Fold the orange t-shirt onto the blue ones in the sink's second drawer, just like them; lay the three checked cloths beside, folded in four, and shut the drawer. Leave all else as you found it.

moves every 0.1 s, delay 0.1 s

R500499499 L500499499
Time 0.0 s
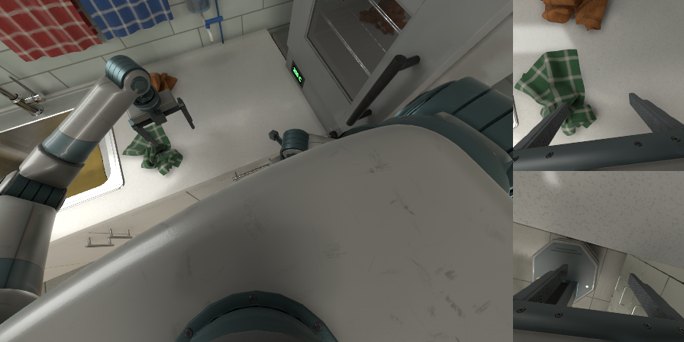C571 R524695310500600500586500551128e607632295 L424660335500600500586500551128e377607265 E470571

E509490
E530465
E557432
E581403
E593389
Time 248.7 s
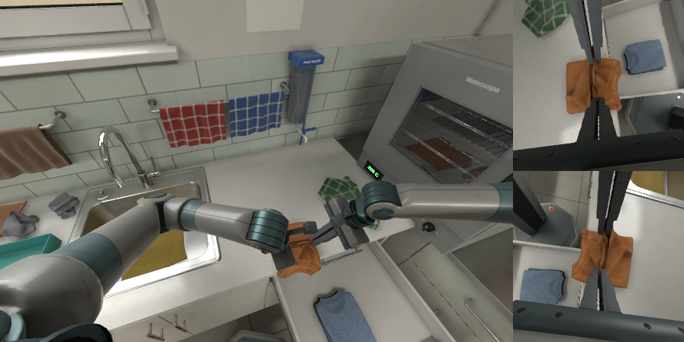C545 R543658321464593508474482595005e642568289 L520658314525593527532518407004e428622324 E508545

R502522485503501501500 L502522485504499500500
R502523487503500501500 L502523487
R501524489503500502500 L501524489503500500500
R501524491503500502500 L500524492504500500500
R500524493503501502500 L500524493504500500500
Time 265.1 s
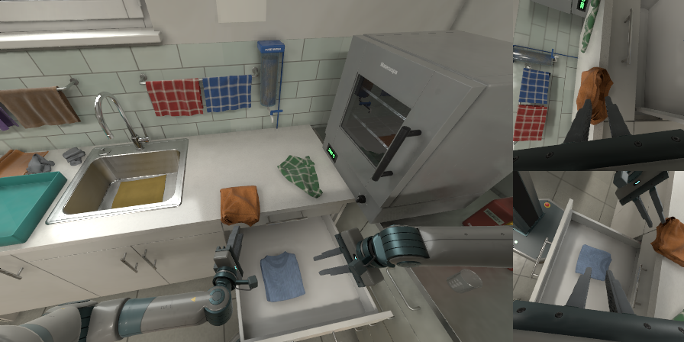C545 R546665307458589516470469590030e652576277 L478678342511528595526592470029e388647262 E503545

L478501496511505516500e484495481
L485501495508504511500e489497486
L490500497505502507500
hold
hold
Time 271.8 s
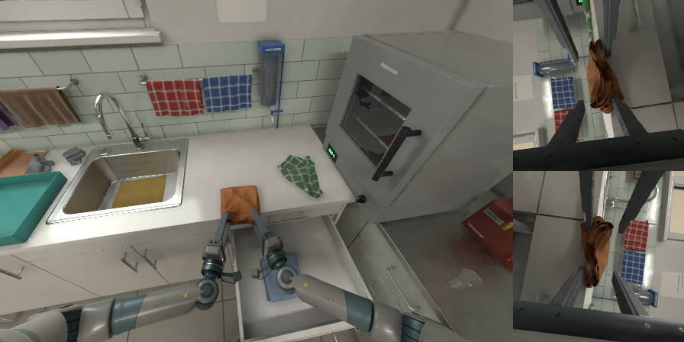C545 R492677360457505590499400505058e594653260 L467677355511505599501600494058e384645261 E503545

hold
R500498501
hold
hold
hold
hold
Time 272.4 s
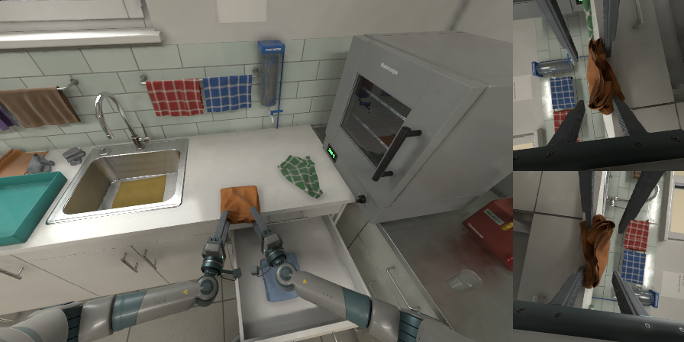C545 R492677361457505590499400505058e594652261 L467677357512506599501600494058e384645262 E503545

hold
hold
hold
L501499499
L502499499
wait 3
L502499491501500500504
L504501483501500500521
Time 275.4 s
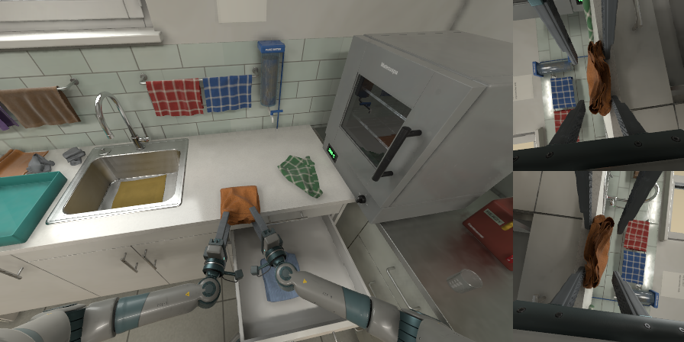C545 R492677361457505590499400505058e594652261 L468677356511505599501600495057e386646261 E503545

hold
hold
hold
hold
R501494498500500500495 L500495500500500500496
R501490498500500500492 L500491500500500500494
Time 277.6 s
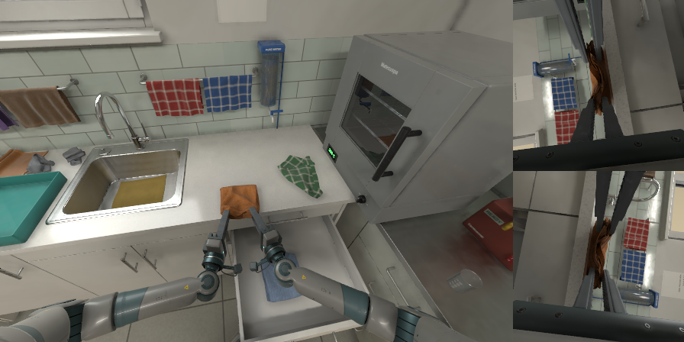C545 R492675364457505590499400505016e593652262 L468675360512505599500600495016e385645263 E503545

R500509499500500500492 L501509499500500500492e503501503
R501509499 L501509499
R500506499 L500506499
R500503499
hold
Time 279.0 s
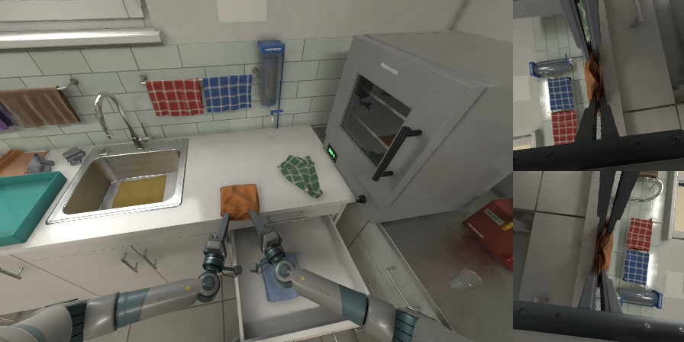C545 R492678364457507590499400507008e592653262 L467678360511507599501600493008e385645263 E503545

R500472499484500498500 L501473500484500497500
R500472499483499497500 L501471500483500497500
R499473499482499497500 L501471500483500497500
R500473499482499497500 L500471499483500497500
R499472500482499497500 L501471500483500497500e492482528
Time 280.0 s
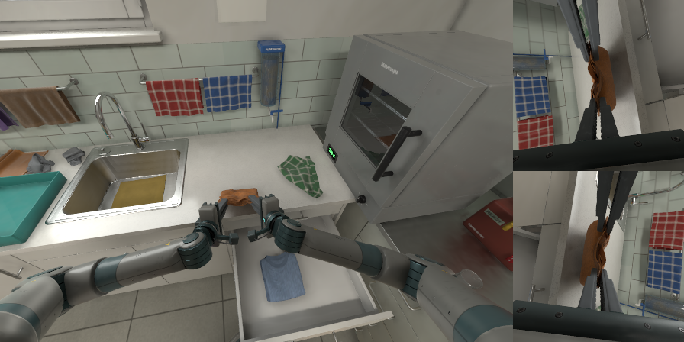C545 R491657365459547578492413548008e600635289 L467657361513547587508587452008e378633278 E503545

R499470503485500498500 L500470503485501497500
R499470503485500498500 L500470503484500497500
R500470503485500497500 L500470503484500497500
R500470503484500497500 L501470503484500498500
R500469503484499497500 L501470503484500498500
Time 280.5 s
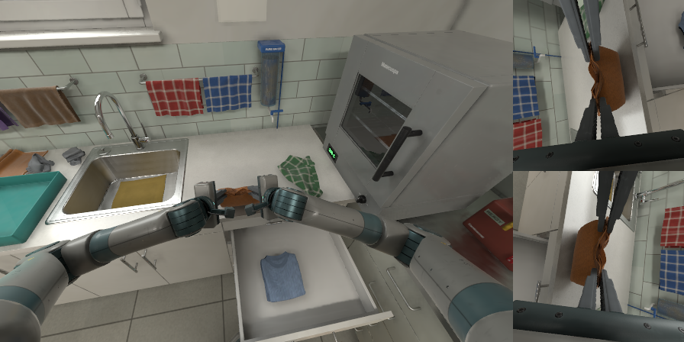C545 R491646367461564567490425565008e598623303 L467646363515563576511575435008e378625290 E503545

R499470503483499498500 L501470503484500498500
R500469503484500498500 L500469502484500497500
R500470503484500498500 L500470502484500497500
R500473502486500498500 L500473501486500498500
R500478501489500498500 L501478501489500498500
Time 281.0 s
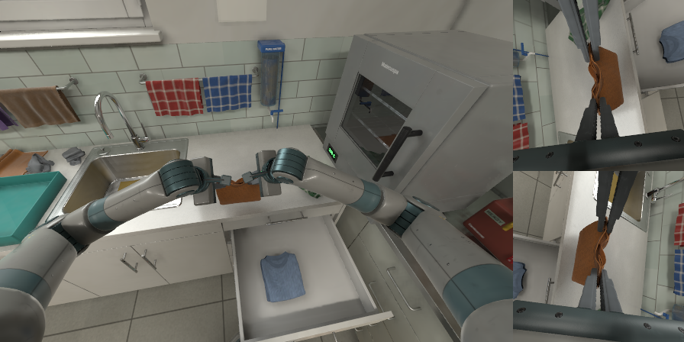C545 R491636369463577552487440579008e593610315 L467635364517576562513561422008e380615302 E503545

R500486500 L501486500493500499500
R500492499497500499500 L501492499
hold
hold
hold
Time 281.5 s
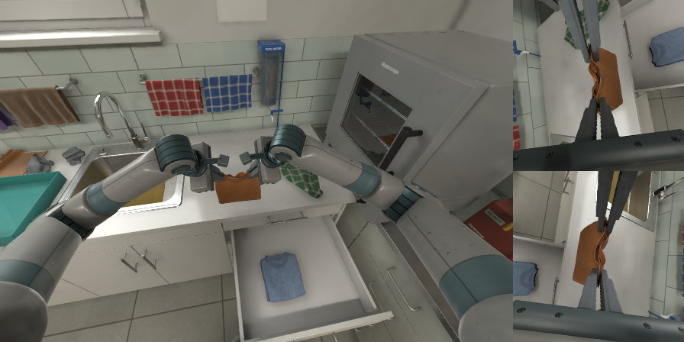C545 R491629369465583543486450585008e590604319 L467629365519583552515550415008e382611307 E503545

hold
hold
hold
hold
hold
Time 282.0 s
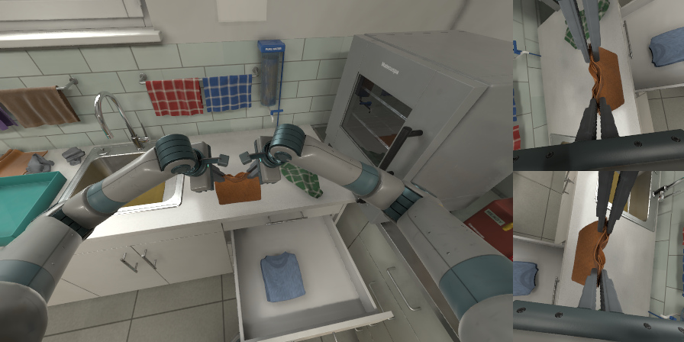C545 R491629369465583543486450585008e590604319 L467629365519583552515550415008e382611307 E503545

hold
hold
hold
hold
hold
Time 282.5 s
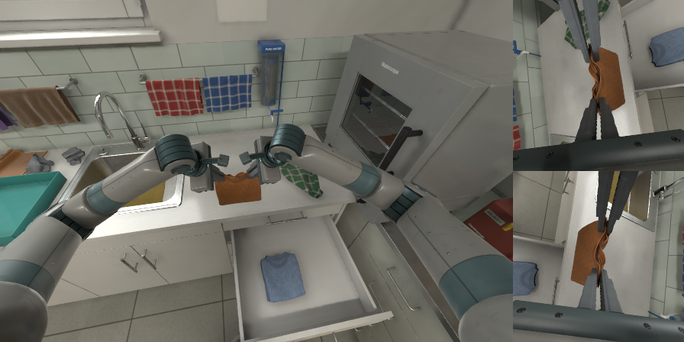C545 R491629369465583543486450585008e590604319 L467629365519583552515550415008e382611307 E503545

hold
hold
hold
hold
hold
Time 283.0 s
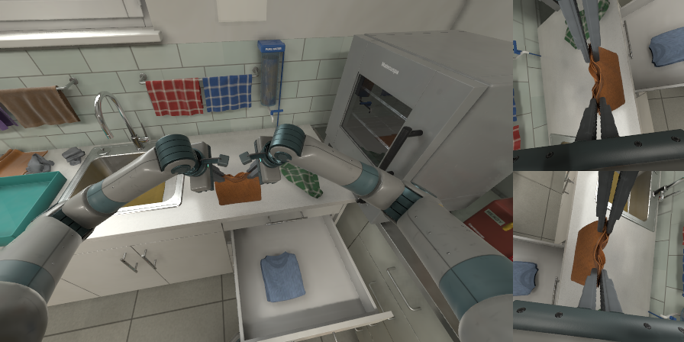C545 R491629369465583543486450585008e590604319 L467629365519583552515550415008e382611307 E503545

hold
hold
R506500493499500500500 L505501493499500500500
R511503487498500500500 L511503487498501500500
R519506477496500500500 L519507477496501500500
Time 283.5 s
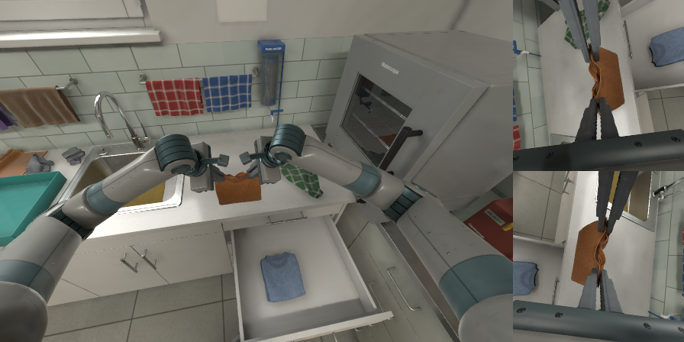C545 R491629369465583543486450586008e591604319 L467629365519583552515550415008e382611307 E503545

R526509470495500499500 L526510470495500499500
R530511465494500499500 L530511465494500499500e522509508
R532512463494500499500 L532512464494500499500e519499513
R532513463494500499500 L532512464494500499500e515489517
R531514463494500499500 L530514464494500499500e515489517
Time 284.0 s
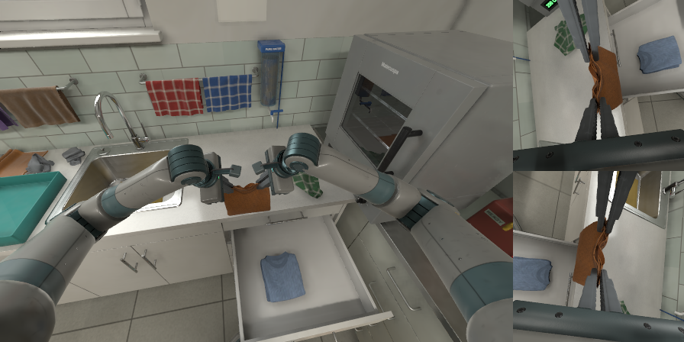C545 R500633359466586538485456588008e600606314 L476633354520586547515544412008e389614310 E503545

R530516464494500499500 L529517464494500499500e515490516
R528519466494500499500 L528520465493501499500e517497512
R527524468494499499500 L526524467494501499500e518506505
R525528470494499499500 L525528469494501499500
R524532471494500499500 L523531471494500499500
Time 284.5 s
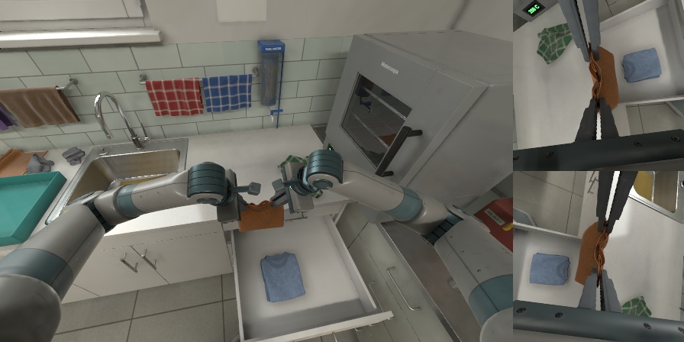C545 R512640345467589531485463592008e611610305 L487640341521589540515537408008e395611315 E503545

R522533472494500499500 L523533472494500499500
R522534472494500499500 L522534473494500499500
R522535473494500499500 L522535472494500499500
R522535472494500499500 L521535473495500499500
R522535473495500499500 L522535472495500499500
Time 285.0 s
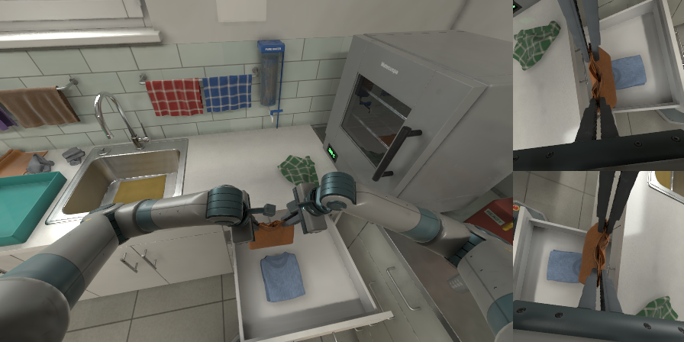C545 R521653335468592523484470594008e621614294 L497653331522592533515530406008e402621312 E503545

R522534473495500499500 L522534472495500499500
R522535473495500499500 L522534473495500499500
R521535473494500499500 L521535473494500499500
R521535473494500499500 L520535473494500499500
R519536474494500499500 L519536474494500499500
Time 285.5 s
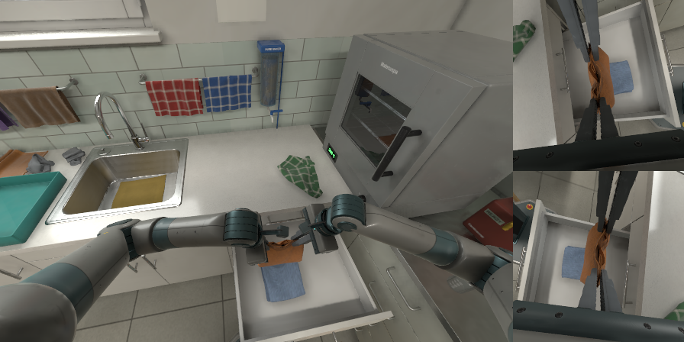C545 R530667325469593517484477596008e629617282 L505667321523594526516523404008e409630307 E503545

R518537474495500498500 L517537474495500499500
R515538476495500499500 L514538475495500499500
R512540476495500499500 L512540476495500499500
R510541477494500499500 L510541477494500499500
R509542478494500499500 L508542478494500498500e502519475
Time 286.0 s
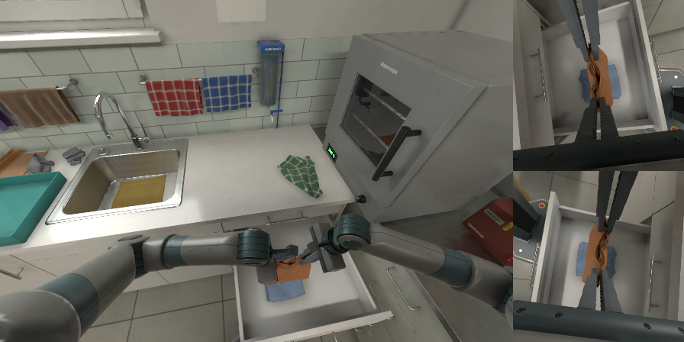C545 R537682315470595510484485597008e633619272 L512683311524595519516515402008e414638299 E503545

R508542478494500498500 L508543478494500498500e501519473
R507541478494500499500 L507542479495500498500
R506535481495500499500 L506536482496500499500
R505528485 L504528485496500499500
R503518490498500499500 L503517490
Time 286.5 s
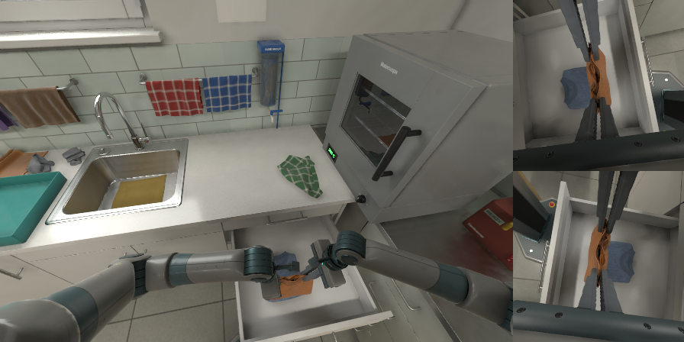C545 R540699307471596502483493598008e634622266 L516699303526596512517507402008e415645290 E503545

hold
hold
hold
hold
hold
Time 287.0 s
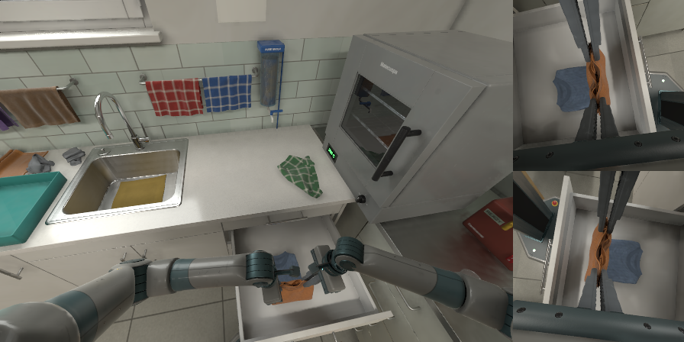C545 R541704305472596500483495598008e633624265 L517704301526596509516505401008e415647288 E503545

hold
L498499499
R498498500
hold
hold
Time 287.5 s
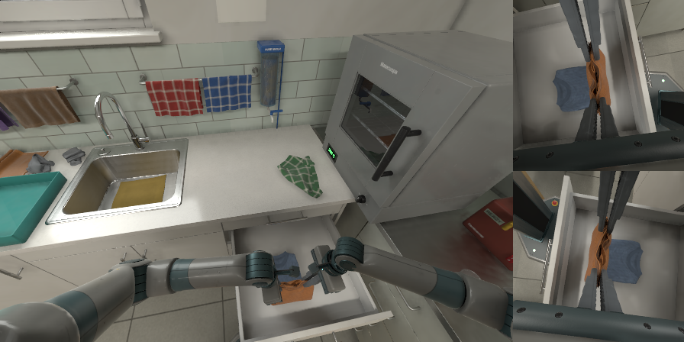C545 R541704305472596500483495598008e633624265 L517704301526596509516505401008e415647288 E503545

hold
hold
hold
hold
L498500500
R498500503 L497500502
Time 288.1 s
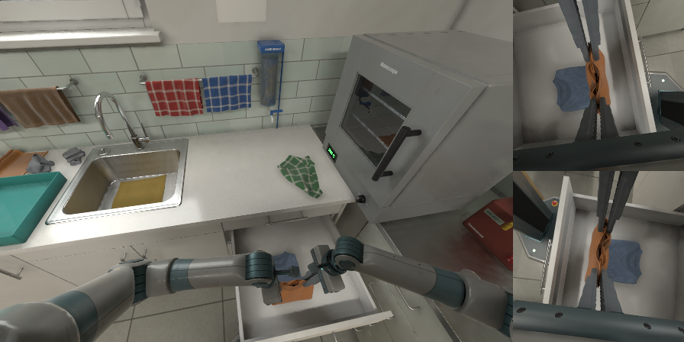C545 R541704305472596500483495598008e633624265 L517704301526596509516505401008e415647288 E503545

R496500507 L496500506
R494501512 L494500512501500500500
R492503515 L493502516
R493507513 L493507514500500500500
R494512510499500500500 L495512511499500500500
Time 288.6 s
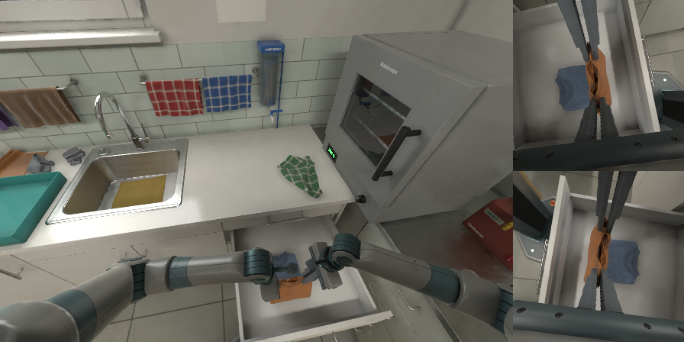C545 R540704308472596500483495598008e631624267 L515704304526596510516505401008e413646289 E503545

R496513510498500500500 L496513511498500500500
R496512512 L497511513497500499500
R496508517498500500500 L496508517497500499500
R496506520498500499500 L496506519
R496505522498500499500 L496506521498500500500
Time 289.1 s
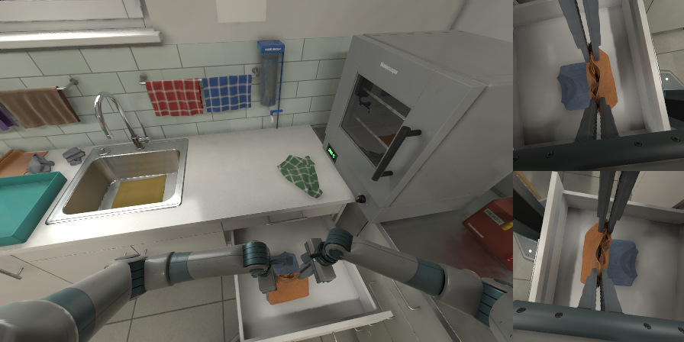C545 R538709313472596498483497599008e627627271 L514709310527596507516502401008e412645290 E503545

R496506521 L496506521
R496507521 L496507521
R496509520 L496508521
R496510520500500500500 L496510520
R496511520 L496511519
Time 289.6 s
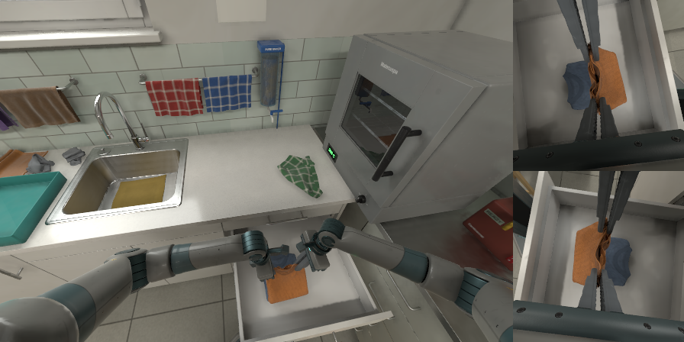C545 R537712322473596496483500599008e622628276 L512712318527596505516501401008e412642293 E503545

R496512519 L496513519
R497514518 L496514518
R497515517 L496515518
R497516517 L496515517
R497516516 L497516516
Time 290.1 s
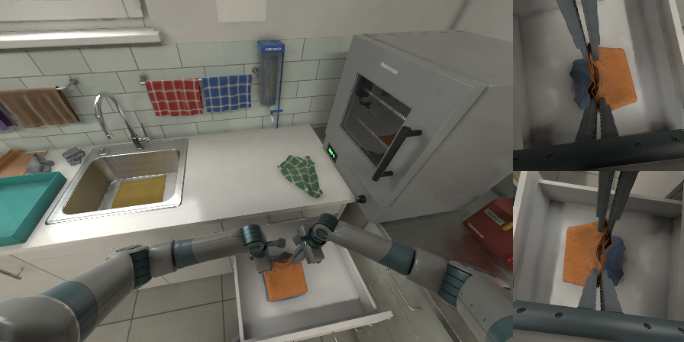C545 R535717330473596496483500599008e617630280 L511717325526596505516501401008e413642295 E503545

R496517515 L497517515
R497518513 L498518513500500499500
R497519512 L498519512
R498520511 L498520511
R498521510 L498521509
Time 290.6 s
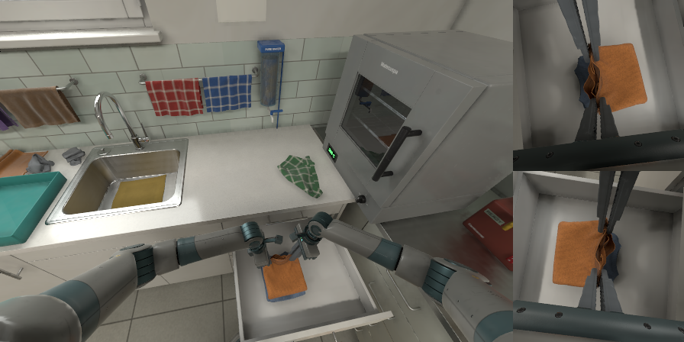C545 R534725336473596495483500599008e611632283 L510725332527596505516500401008e416642295 E503545

R499521507 L498522507
R500521505 L499522505
R499519503 L499519503
R500515502 L500515502
R500509501 L499509501
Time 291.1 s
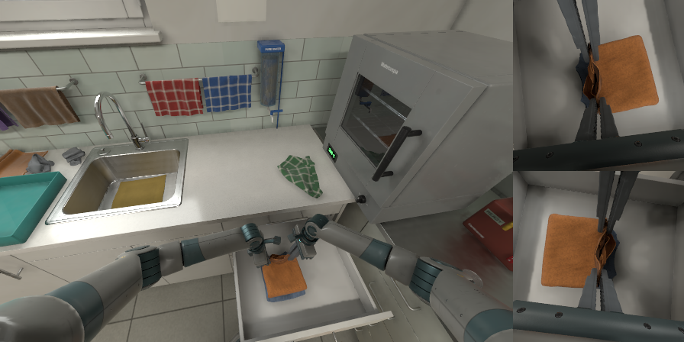C545 R534733339473596496483500599008e606635284 L510733335527596505516500401008e419643295 E503545

hold
R499501499
hold
hold
hold
hold
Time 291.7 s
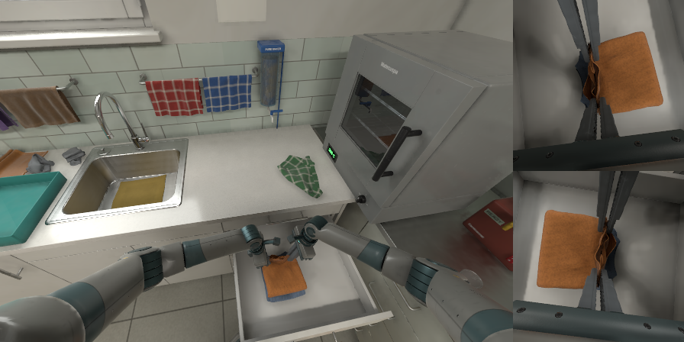C545 R534736339473596496483500599008e604636284 L510736335527596505516500401008e420643294 E503545

R499501502499500500509 L500501502500499500510
R499502505499500500532 L499502505499499500533
R498501509 L499501509
R498500512500500500514 L498499512500500500514
R498497513501500500500 L498497513
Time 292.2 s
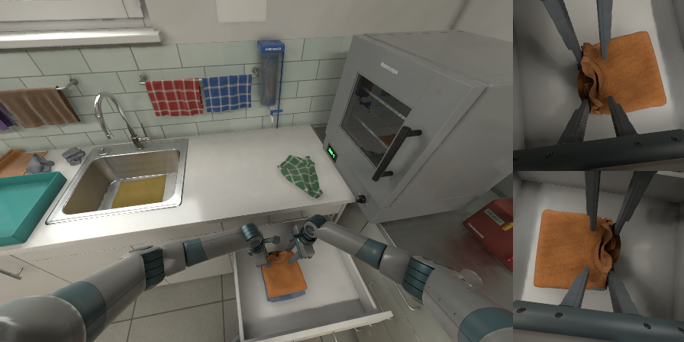C545 R534737341472596495483500599040e603636286 L509737337527596504517500401041e421643295 E503545

R497495513502500500500 L498495513502500500500
R498491512504500500500 L498491511504500501500
R498487509505500500500 L498487508505500501500
R499481504505500500500 L499481504505500501500
R499475500505500501500 L500475500505500501500
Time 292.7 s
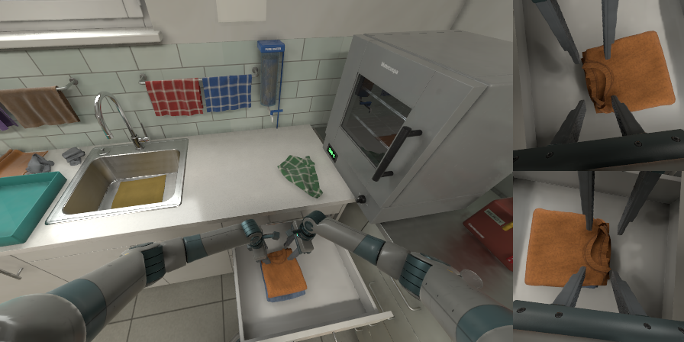C545 R533735346472596498483497599054e602635287 L509734341526596507517503401055e421642296 E503545

R500471496504500501500 L500471497504500501500e489494505
R501468494504500501500 L500468494504500500500e488493505
R501464491 L501465492503500500500
R502460489503500500500 L501461489503500500500
R501457487503500500500 L501458488503500501500
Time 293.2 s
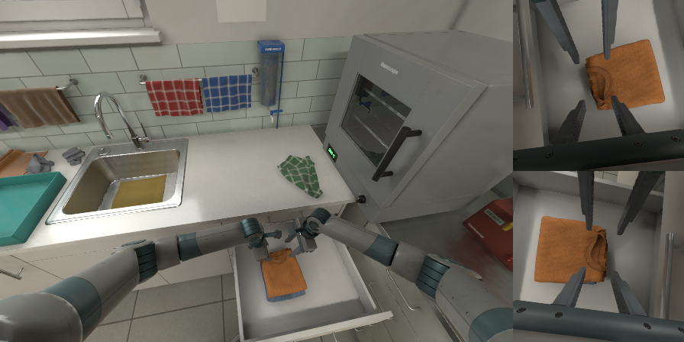C545 R533722345471596504483491598054e609632285 L509722340526596513517509402055e416640298 E503545

R501456486503500500500 L502456486503500501500
R501456486503500501500 L502455486503500501500
R501458486503500501500 L502458486503500500500
R501469489 L501469490
L500482494501500500500
